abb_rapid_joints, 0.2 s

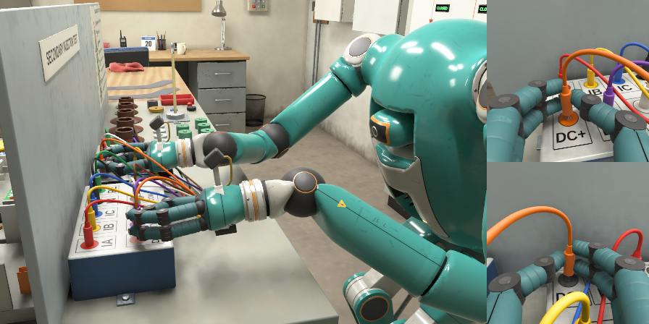R joints 72 21 -37 86 -34 -65 154, 744 -64 881, 99 -12 -10, -11 -99 8, 4, tips 0 -10 144, 12 11 146, -12 11 146. L joints 48 47 -15 114 -2 -46 132, 678 238 901, 99 -11 -13, -12 -98 -13, 3, tips 0 9 144, 12 -11 145, -12 -11 146. Torso joints 364. Base. Camera 667 805 1189, -22 -91 -34, -97 23 1
T_ROB_R: MoveAbsJ [72.2,20.7,-37.0,85.6,-33.5,-64.8,154.0], vmax, fine, tool0;
T_ROB_R: g_MoveTo 3.8;
T_ROB_R: Set_thumb [0.0,-9.9,144.5];
T_ROB_R: Set_index [11.5,10.5,146.2];
T_ROB_R: Set_middle [-11.5,11.4,146.4];
T_ROB_L: MoveAbsJ [47.6,46.9,-15.0,113.9,-2.0,-46.5,131.7], vmax, fine, tool0;
T_ROB_L: g_MoveTo 3.2;
T_ROB_L: Set_thumb [0.0,9.5,144.3];
T_ROB_L: Set_index [11.5,-10.6,145.3];
T_ROB_L: Set_middle [-11.5,-11.0,146.3];
Set_torso [364.4];
Set_base [0.0,0.0,0.0];

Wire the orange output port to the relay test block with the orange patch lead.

T_ROB_R: MoveAbsJ [72.0,20.5,-37.2,84.9,-33.7,-64.4,154.5], vmax, fine, tool0;
T_ROB_R: g_MoveTo 0.0;
T_ROB_R: Set_thumb [0.0,19.7,125.4];
T_ROB_R: Set_index [11.5,-15.1,132.6];
T_ROB_R: Set_middle [-11.5,-14.8,132.5];
T_ROB_L: MoveAbsJ [47.6,47.2,-15.9,113.4,-2.8,-46.1,133.0], vmax, fine, tool0;
T_ROB_L: g_MoveTo 0.0;
T_ROB_L: Set_thumb [0.0,-21.0,124.2];
T_ROB_L: Set_index [11.5,13.8,132.8];
T_ROB_L: Set_middle [-11.5,15.0,132.7];
Set_base [0.0,0.1,0.0];
